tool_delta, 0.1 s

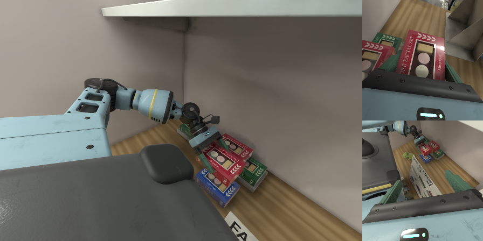R 255 68 -208, -21 58 79, 96 -1 26, 110. L 141 420 318, 53 58 -62, -75 -1 -66, 96. Base. Head 59 37. Camera 558, 0 60 80, 100 0 0

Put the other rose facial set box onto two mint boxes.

R500500500 L482469464499500501488
